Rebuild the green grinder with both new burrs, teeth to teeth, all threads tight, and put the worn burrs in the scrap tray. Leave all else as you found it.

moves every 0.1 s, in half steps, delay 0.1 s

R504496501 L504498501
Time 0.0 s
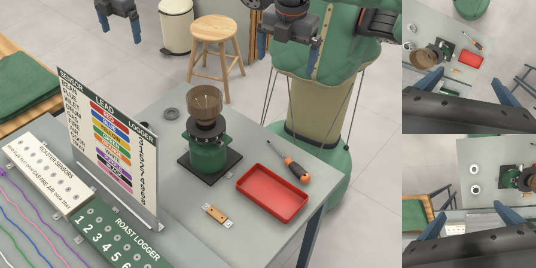C546 R435656498500600500583500444110e443589624 L541641437500600500583500444110e665606421

R502510513
R501534529
R499558549
R498576563
R497584569
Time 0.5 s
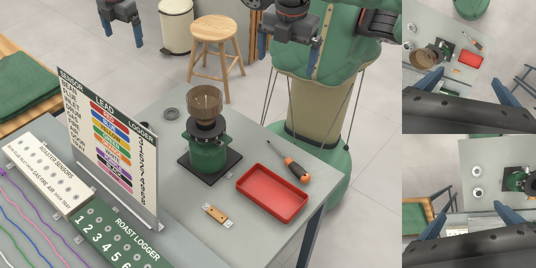C546 R434665505500600500583500444110e441593629 L541642437500600500583500444110e665606421

R497586569
R499588569
R499588569
R500584567
R499588571
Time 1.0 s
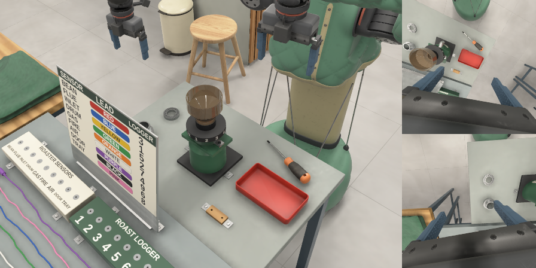C546 R433688522500600500583500444110e435609646 L541642437500600500583500444110e665606421

R497586569
R497586571
R497582569
R498578563
R499570557e502558541
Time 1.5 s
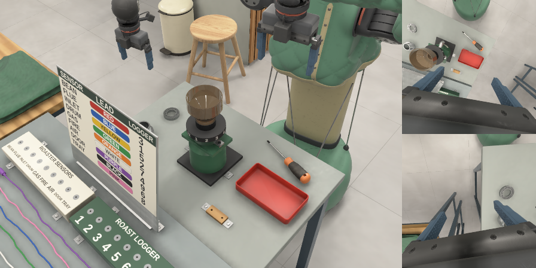C546 R432712540500600500583499444110e432633663 L541641437500600500583500444110e665606421

R499558549e509524530
R501540539
R502520521
hold
R502498502
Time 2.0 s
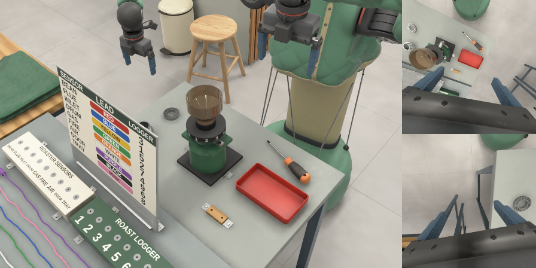C546 R432723549500600500583500444110e434640672 L541641437500600500583500444110e665606421

hold
hold
hold
hold
hold
Re494518499
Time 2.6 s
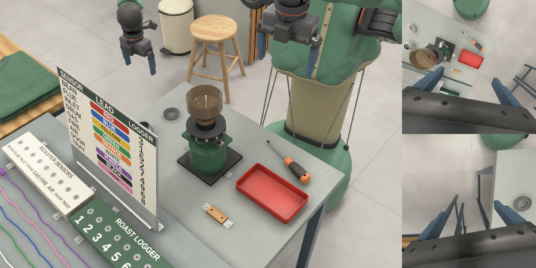C546 R432723549500600500583500444110e434640672 L541642437500600500583500444110e665606421

R501496504498502500500e495522503
hold
R501496504498502498500
R502496502e492522500
R502496502498502500500e492530500
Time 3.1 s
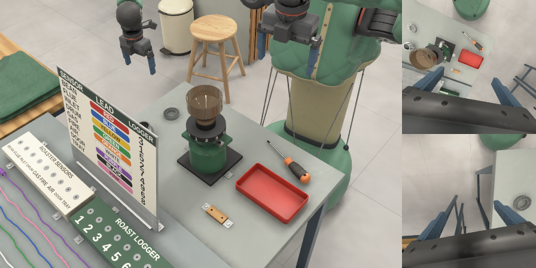C546 R431724549502600499582498443110e435641673 L541641437500600500583500444110e665606421

R502496502498502500500e492532500
R502496502498502498500e492530500
R502496502498502498500e491534502
R502496502496502497500e493536503
R502496502496502497500e493538503
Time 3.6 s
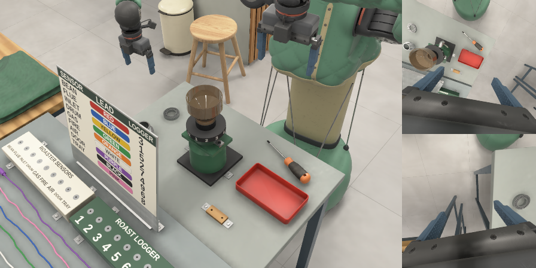C546 R431723549503600497581496442110e435645675 L541642437500600500583500444110e665606421

R502496500496502497500e492540500
R502496500496502497500e492542500
R502496498497502495500e490542498
R504496499e489544496
R505496497496500497500e490546498
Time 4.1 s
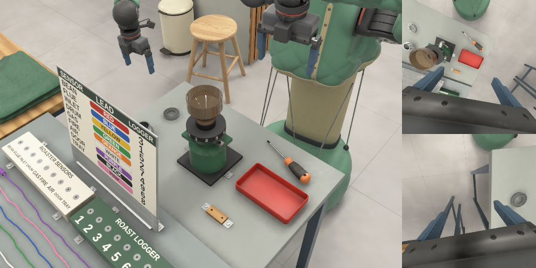C546 R431723549507600494580491440110e435650677 L541642437500600500583500444110e665606421

R507498497497500495500e490550500
R505496495497502495500e489548496
R505496493497502495500e487546492
R508496491497500495500e487546492
R508496489497498495500e486550489
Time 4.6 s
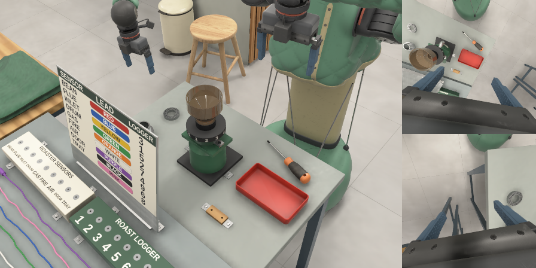C546 R432723547510599491579486440110e434658678 L541641437500600500583500444110e665606421

R508496487496500497500e486546487
R509494485494500497500e487542483
R509494485497498495500e485544483
R509492483497498495500e483544481
R512494482497498495500e482544478
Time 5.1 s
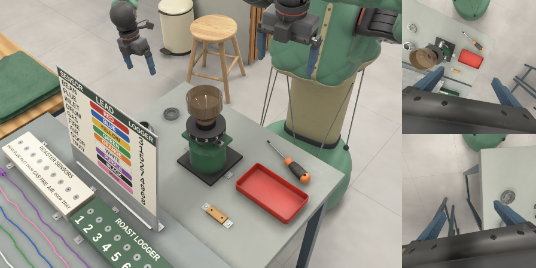C546 R434722544514598488579481442110e432666677 L541641437500600500583500444110e665606421

R512490480497498495500e484540477
R514490478497496495500
R514490478497496495500
R515488476496496497500
R515486476496494497500e481534470
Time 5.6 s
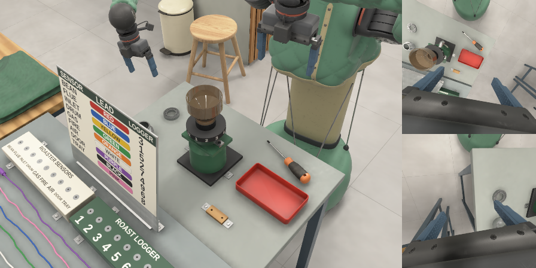C546 R436721538519597486580476444110e429673672 L541642437500600500583500444110e665606421

R515486474498494498500e482526466 Le490500498
R515486472498494498500
R518480469498494498500
R521476463498492498500e473520450
R518480469498494500500e480514457
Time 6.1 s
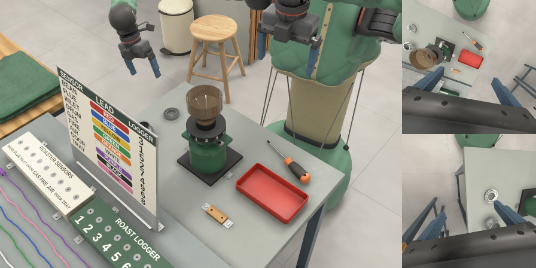C546 R440718531522596485582473449110e425679666 L541641437500600500583500444110e665606421

R515480472498494500500e481508460
R517480475500494500500e481510460
R517478473500492500500e480506455
R517476473500492500500e480500454
R517474473500492502500e482496456
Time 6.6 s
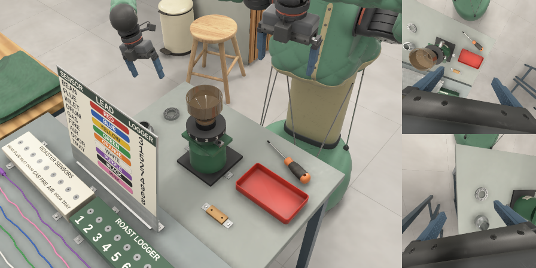C546 R443713524523596486585473454110e421680656 L541642437500600500583500444110e665605421

R517474475500494502500e484494456
R519474477502494502500e483492458
R517474477502492502500e484490456
R517472477501492504500e484486456
R516472479501494504500e487482459 Le488502498
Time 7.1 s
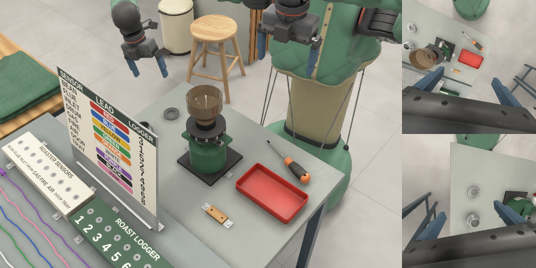C546 R447707517522597488588475460110e417677647 L541641437500600500583500444110e665605421

R516472481501494504500e489480459 Le490506498
R514472480501494504500e489480459
R514470482501494506500e491476460
R514470482501494506500e491476460
R513472486503494505500e493474464
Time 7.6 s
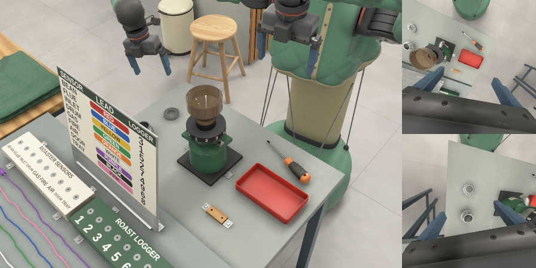C546 R450701512518598491591480465110e414671638 L541642437500600500583500444110e665605422

R513472486503496505500e494470468
R512472488503496507500e494472466
R512472488503496507500e495470471
R510472490503496507500e495472471
R510474492503496507500e497474471
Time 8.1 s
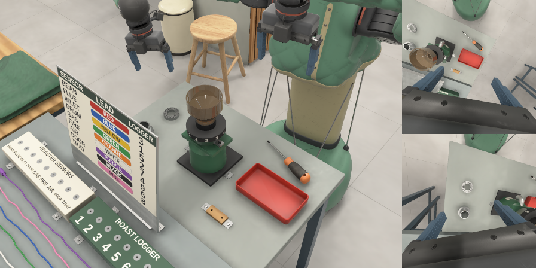C546 R452694508514599494593485468110e413664632 L541642437500600500583500444110e665605422

R508472491503496507500e497472473
R507476493501498506500e501472476
R507474493501498506500e500472478
R507476495503498505500e500474478
R507476495503498505500e500474478
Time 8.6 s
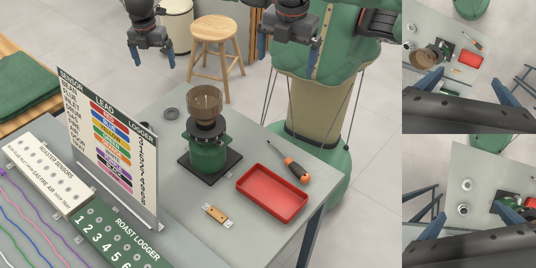C546 R454688506509600496595491470110e413656627 L541642437500600500583500444110e665605422

R507478495501498506500e502474480
R507480497501498506500e503472482
R506480499503500505500e501478482
R504480499503500505500e501480482
R504482499e503478484
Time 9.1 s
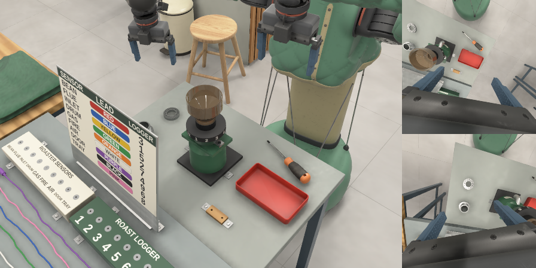C546 R455684505504600499596495471110e414649624 L541642437500600500583500444110e665605422

R504484499501498504500
R504486499
R504488499501500504500
R504488499e502484488
R504490501
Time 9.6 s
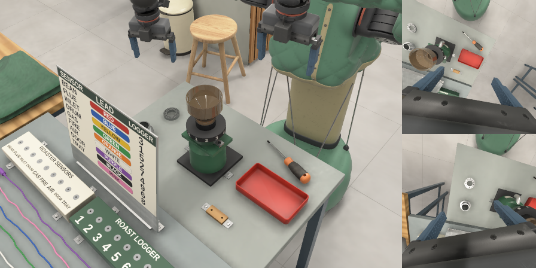C546 R455681504501600500596499471110e415646623 L541642437500600500583500444110e665605422

R504490501
R504494501500500502500
hold
R502496500
hold
hold
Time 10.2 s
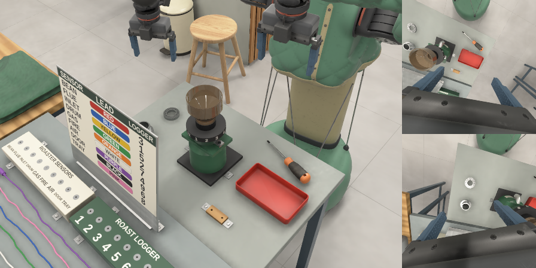C546 R455680504500600500596500471110e415644623 L541642437500600500583500444110e665605422

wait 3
R506494501
hold
R506494501
hold
hold
R520490479
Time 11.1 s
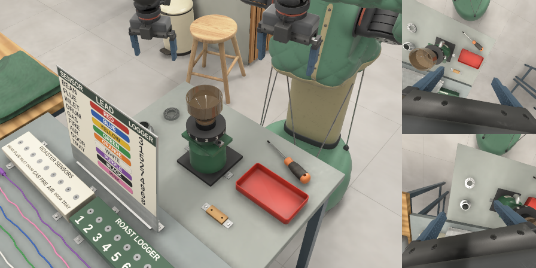C546 R455679504500600500596500471110e415643622 L541642437500600500583500444110e665605422

R537482454e502466433
R554474431
R564468420
R569468417
R567466417500500500500e519456390
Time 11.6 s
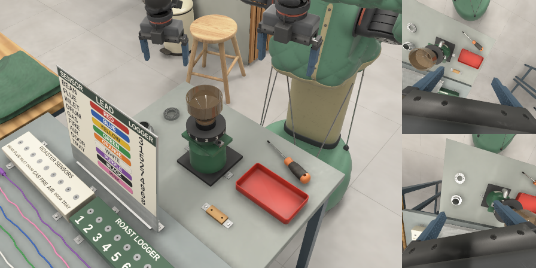C546 R466674489500600500596500471110e416635607 L541642437500600500583500444110e665605422

R569466415e525454387
R567468417e529460391
R567468417e531466392
R567470417e535470393
R564482420e535478399
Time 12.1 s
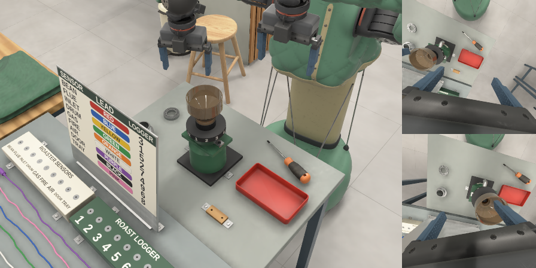C546 R483666467500600500596500471110e422624580 L541641437500600500583500444110e665605422

R556498431e531492410
R536520458e517506440
R516534483e504516466
R504526499
hold
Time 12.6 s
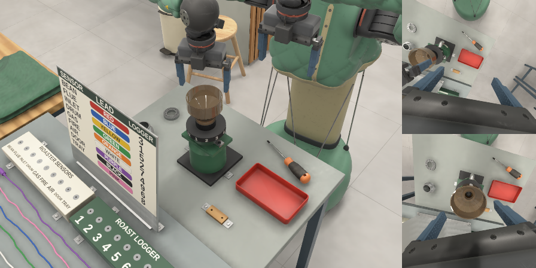C546 R493670454500600500596500471110e429620563 L541642437500600500583500444110e665605422

hold
R500498502
hold
hold
R500498502
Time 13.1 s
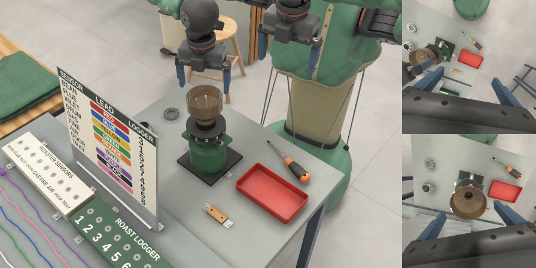C546 R493671454500600500596500471110e428621563 L541642437500600500583500444110e665605422

R497498504
hold
hold
hold
R502520502
R502544500
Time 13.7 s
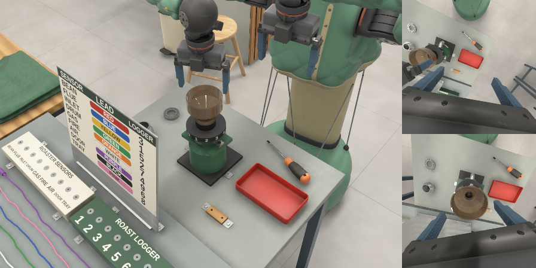C546 R492671454500600500596500471110e428621563 L541642437500600500583500444110e665605422

R500560500
R500558502e492530486
R502548502e494522489
R504532503
R502514502
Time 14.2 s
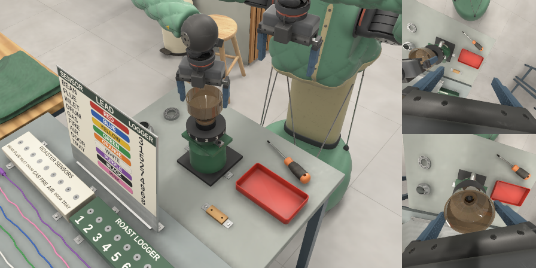C546 R492684454500600500596500472110e426627562 L541642437500600500583500444110e665605422

hold
hold
R502498502500500500497
hold
R502498502500500500497
R502496502500500500497
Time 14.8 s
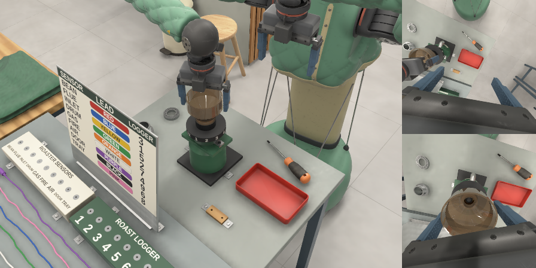C546 R492687454500600500596500471107e426628561 L541642437500600500583500444110e665605422

R502496502500500500497
hold
R500498502500500500497
hold
R500496502500500500497
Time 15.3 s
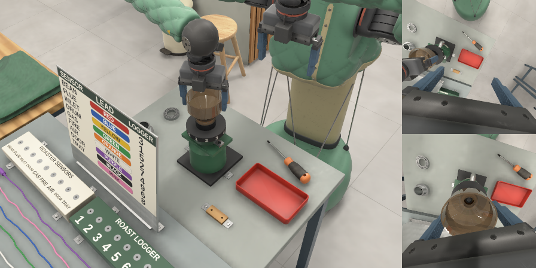C546 R492687454500600500596500472101e426628561 L541642437500600500583500444110e665605422

R502496500
R502496500500500500497
hold
R502496502498500500497
R502496502498500500497
hold
